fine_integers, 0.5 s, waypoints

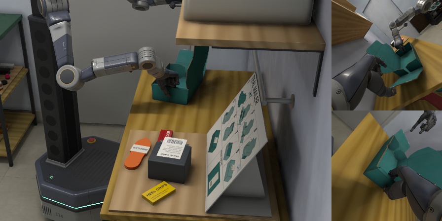R 524 -91 36, 30 2 -95, -6 100 0, 4, tips 17 44 121, 24 62 125, 7 63 125, -10 41 48, -22 42 51. L 482 255 160, 31 -38 -87, -26 85 -46, 50, tips 15 -2 124, 15 -90 126, 6 -44 74, -10 -40 66, -21 -39 59. Base. Camera 1252 -1682 985, -37 78 -50, 90 43 1
52396,-9128,3643,-798,28371,125,394,1654,4380,12062,2361,6235,12471,705,6313,12454,-956,4111,4788,-2234,4212,5075,48159,25455,16007,-4869,27798,-6420,4952,1528,-241,12418,1546,-9018,12564,622,-4370,7444,-1007,-3994,6570,-2109,-3911,5946,0,0,0

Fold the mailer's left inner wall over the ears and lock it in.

52142,-8874,2452,-1023,28608,-300,37,1900,6518,10867,2155,4605,11838,578,4739,11746,-1026,4296,5580,-2180,4211,5080,49066,32065,13389,-6030,27515,-10029,4953,1524,-252,12420,1550,-9035,12563,627,-4380,7420,-1012,-3987,6564,-2157,-3913,5986,-1,-3,1
